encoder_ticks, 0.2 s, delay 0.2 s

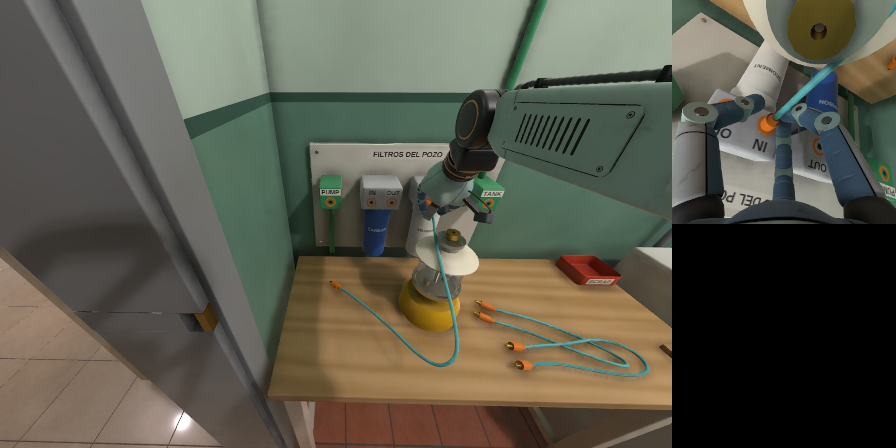R joints -2 -2 83 -1 55 -89, 572 14 248, 49 1 -87, -1 100 0, 15, tips 0 -31 144, 2 1 144, -11 6 147. Torso joints 21. Base. Camera 111 214 523, 82 3 -57, 4 -100 0
2029,2023,2997,2039,2677,1037,15,0,-31,144,2,1,144,-11,6,147,21,0,0,2048

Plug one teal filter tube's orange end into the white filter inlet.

2031,2021,2997,2039,2678,1037,1,0,-32,144,4,2,144,-3,2,145,21,0,0,2048
